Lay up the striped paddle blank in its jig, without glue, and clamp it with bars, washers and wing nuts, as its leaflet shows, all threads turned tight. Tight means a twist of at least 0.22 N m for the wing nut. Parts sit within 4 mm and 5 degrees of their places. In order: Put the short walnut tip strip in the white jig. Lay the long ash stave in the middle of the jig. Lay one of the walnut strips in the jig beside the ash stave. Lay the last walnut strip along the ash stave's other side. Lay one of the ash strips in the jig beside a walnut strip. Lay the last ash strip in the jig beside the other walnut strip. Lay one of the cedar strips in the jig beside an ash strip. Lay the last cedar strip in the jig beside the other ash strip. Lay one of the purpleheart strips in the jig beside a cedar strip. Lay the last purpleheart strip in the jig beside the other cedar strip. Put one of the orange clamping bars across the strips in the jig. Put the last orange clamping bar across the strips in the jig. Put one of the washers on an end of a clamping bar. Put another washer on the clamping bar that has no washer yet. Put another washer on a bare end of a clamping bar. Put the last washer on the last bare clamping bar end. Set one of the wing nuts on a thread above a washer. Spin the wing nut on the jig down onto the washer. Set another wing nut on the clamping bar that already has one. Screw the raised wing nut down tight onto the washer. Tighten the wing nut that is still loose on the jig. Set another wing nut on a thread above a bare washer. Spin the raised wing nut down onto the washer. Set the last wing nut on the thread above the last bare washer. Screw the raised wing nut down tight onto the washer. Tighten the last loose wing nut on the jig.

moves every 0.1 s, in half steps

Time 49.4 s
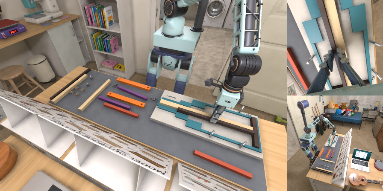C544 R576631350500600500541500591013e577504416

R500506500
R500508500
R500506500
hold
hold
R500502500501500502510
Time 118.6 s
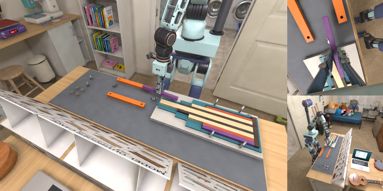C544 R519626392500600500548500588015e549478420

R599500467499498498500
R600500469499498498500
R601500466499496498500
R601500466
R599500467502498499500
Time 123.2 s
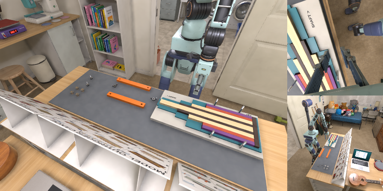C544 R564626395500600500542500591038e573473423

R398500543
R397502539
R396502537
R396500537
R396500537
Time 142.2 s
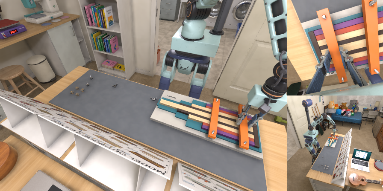C544 R606630341499600500409499541029e581498398

R501512502
hold
R500502500
hold
hold
R500500500500500500510
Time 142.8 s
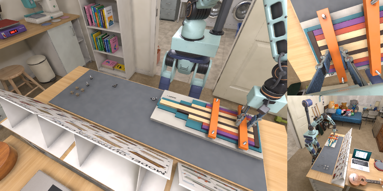C544 R606631341499600500409499541029e581498398

R500500500500500500507
hold
hold
R498496501
R493478503
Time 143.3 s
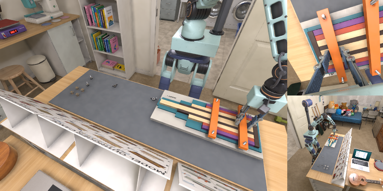C544 R606630342499600500409499541036e581498398

R483460510
R457454526
R432462543
R413478551
R411492555
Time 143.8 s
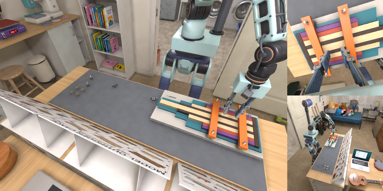C544 R590621351499600500409500541036e573487407

R409500555
R409500555
R406500554
R405500551
R403500547
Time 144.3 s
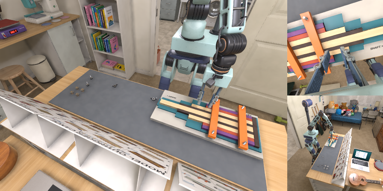C544 R564621366500600500409500541036e560479415

R402500541
R400500535
R396500528
R395500525
R396500522
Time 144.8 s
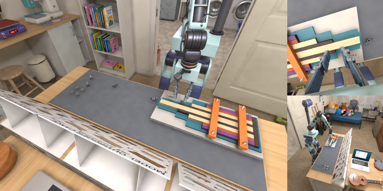C544 R537621374500600500409500541036e546478422

R396500522
R396500524e443508524
R396500524
R394500523
R396500522
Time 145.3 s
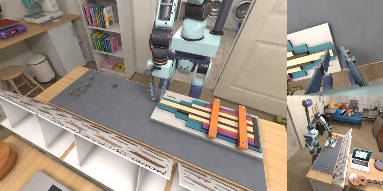C544 R509621381500600501409500541036e531480428

R396500522
R396500522
R394500523
R396500524
R394500523
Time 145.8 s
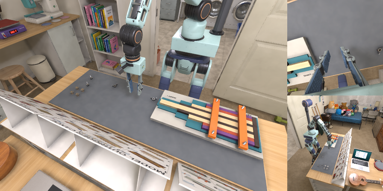C544 R480621387500600501409500541036e518486434

R394500523
R396500522
R396500522
R396502522
R396502524
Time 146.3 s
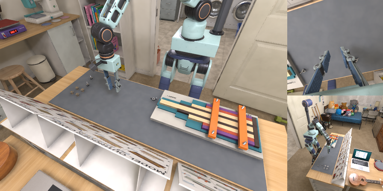C544 R452621393501600501409500541036e505495438

R400500522
R418500518
R441500512
R470500507
hold
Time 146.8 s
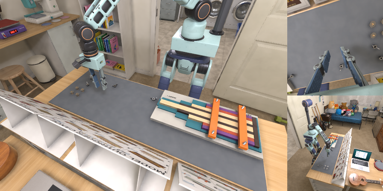C544 R436621397500600500409500541036e497505440

R500500500
hold
hold
B500496500
B500491500
B500485500
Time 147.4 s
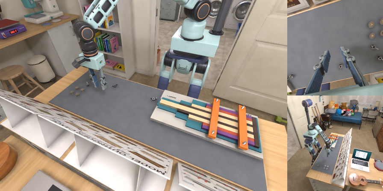C544 R435621397500600501409499541036e495505441

B500479500
B500473500
B500469500
B500467500
B500466499
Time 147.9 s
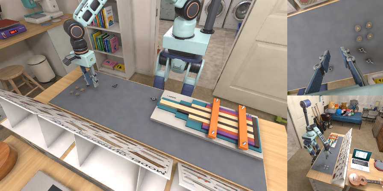C544 R421621404500600500409500541036e482505447

B500465499
B500466500
B500467500
B500470500
B500473500
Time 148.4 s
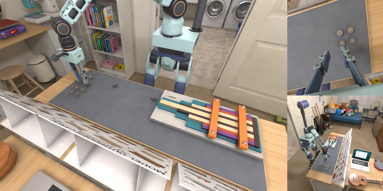C544 R405621411500600500409500542036e466505455

B501479500
B501485500
B500491500
hold
hold
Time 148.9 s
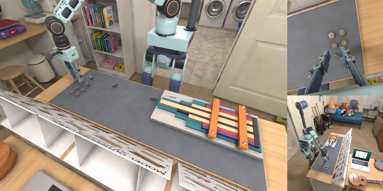C544 R398621415500600500409500542036e459505458

hold
hold
hold
R500516500500500500496
R501536497
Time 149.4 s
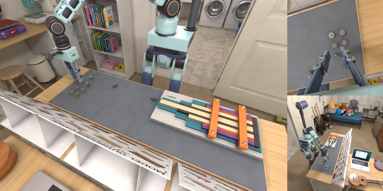C544 R398622414500600500409500542036e459505457

R501560497
R501572497500498500500
R502566499
R500550500
R500530500
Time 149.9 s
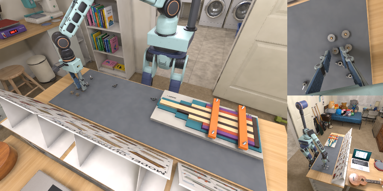C544 R399638414500600501409500541032e455515455

R500518500
R500508500
hold
R500500500
hold
R500500500500500500468
hold
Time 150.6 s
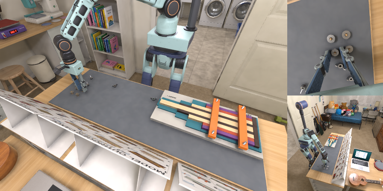C544 R399641414500600500409500541032e455516454

hold
hold
hold
hold
R500496500
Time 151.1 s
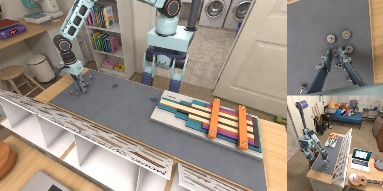C544 R399640414500600500409500541022e455516454

R500478500
R504456498
R516428497
R532412494
R563424488
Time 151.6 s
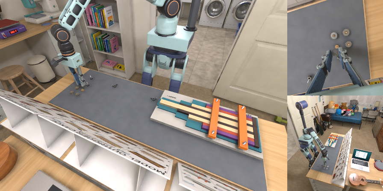C544 R402626413499600500409499541022e460505456

R589448483
R605474480
R608490481
R610500480
R612502479
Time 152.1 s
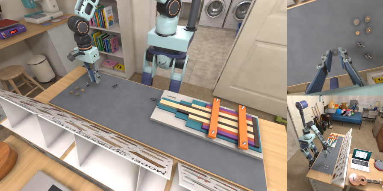C544 R429619408499600500409499541022e474489454

R612500479
R610500480
R610500480
R612500479e545478488
R611500477
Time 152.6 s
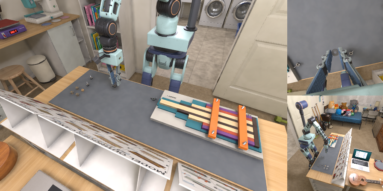C544 R459619402499600500409499541022e488481449

R612500479
R610498480
R612500479
R612500479
R611500477
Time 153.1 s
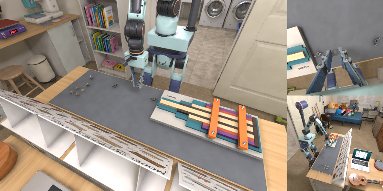C544 R489619396499600500409499541022e503477444

R609500478
R610500480
R612500479
R612500479
R610500480
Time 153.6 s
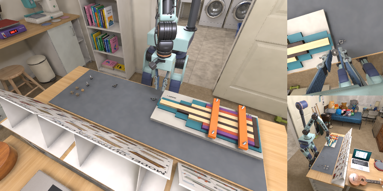C544 R519619391499600501409499541022e518476439

R610500480
R612500479
R612500481
R610500480
R610500480
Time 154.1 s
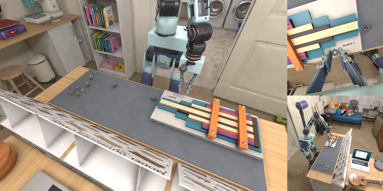C544 R549619385499600500409499541022e534478434

R610500480
R610500480e546520481
R612502479
R609502478
R595504482
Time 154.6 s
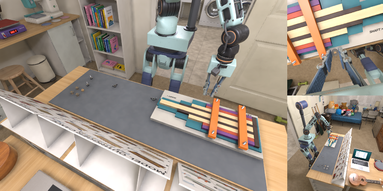C544 R579619379499600501409499541022e549484429

R576506487
R542514491
R514518496
R500514500
hold
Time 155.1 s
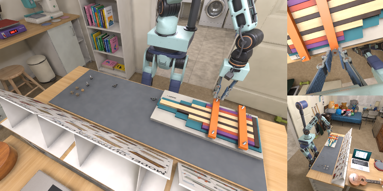C544 R589623377499600500409499541022e555489426

R498500501
hold
hold
hold
R500506500
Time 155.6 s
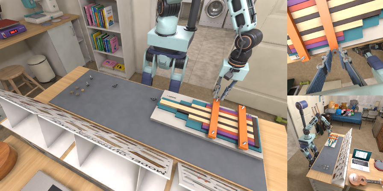C544 R589623377499600500409499541022e555489426

R500512500
R500512500
R500508500
R500506500
R500508500
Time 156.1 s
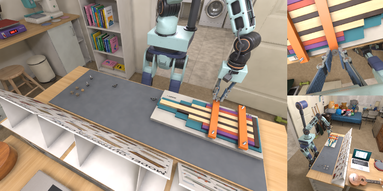C544 R589625377499600500409499541022e555490425

hold
hold
hold
R500506500
R500512500
R500512500
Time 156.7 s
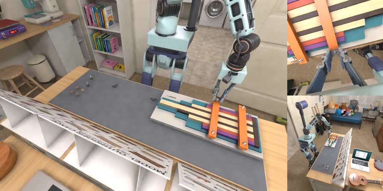C544 R589627377499600500409499541022e556491424

R500510500
hold
hold
R500502500502500499510
R500502500500500500509
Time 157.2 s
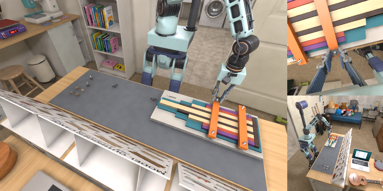C544 R589628377500600500409499541024e556492424

hold
hold
R500498500
R492480502
R478462504
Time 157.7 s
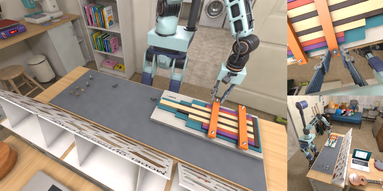C544 R589627377499600500409499541031e555491425

R445462510
R413476516
R397490519
R393496521
R394500523
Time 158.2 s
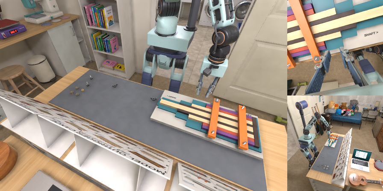C544 R567621382500600500409500541031e542482430

R391500522
R391500522
R393500521
R391500522
R393500521
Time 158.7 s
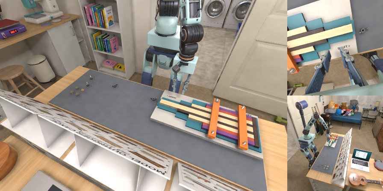C544 R537621388500600500409500541031e527477435

R393500521
R395500520
R393500521
R394500523
R391500522
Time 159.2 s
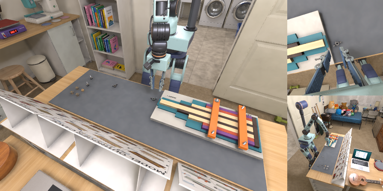C544 R509621394500600500409500541031e512476440

R391500522
R393500521e440508523
R391500522
R391500522
R395500520
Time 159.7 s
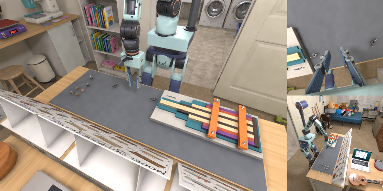C544 R479621400500600500409500541031e496478446

R393500521
R391500522
R392502524
R394500523
R393500521
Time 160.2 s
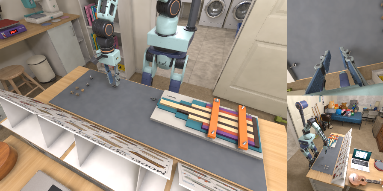C544 R450621406500600500409500541031e482484452

R393500521
R393500521
R393500521
R393500521
R394500523
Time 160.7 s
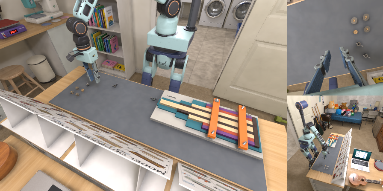C544 R421621412501600501409500541031e469493457

R392500524
R395504520
R397512519
R404524521
R432542514
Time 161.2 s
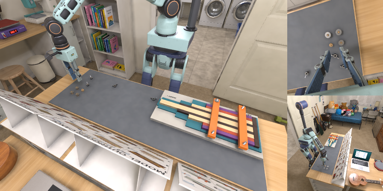C544 R393623418501600501409501541031e456510459

R465556505
R489548501
R497530499
R500512500
hold
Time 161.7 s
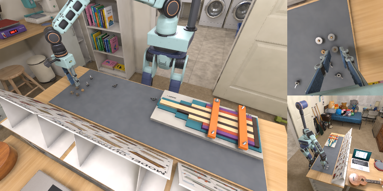C544 R388633419500600500409500541031e452518458

hold
hold
R502520499
R502538499500498500500
R500538500
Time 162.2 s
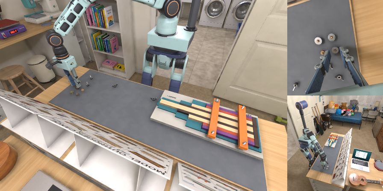C544 R389637419500600501408500540031e452521457

R500522500
R500510500
hold
R500500500
hold
R500500500500500500468
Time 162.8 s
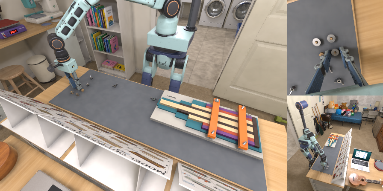C544 R389640419500600500408500540031e451522457

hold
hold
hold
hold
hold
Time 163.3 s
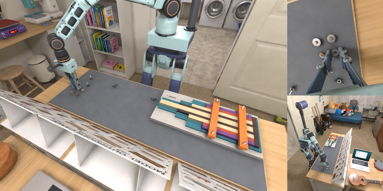C544 R389640419500600500408500540022e451523457

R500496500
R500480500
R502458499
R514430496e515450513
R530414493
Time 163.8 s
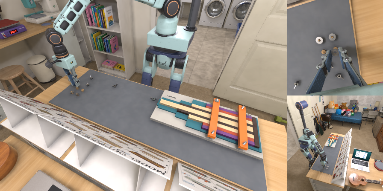C544 R390632418500600500408500540023e453516459

R556422487
R582446482
R597472477
R605490475
R607500474
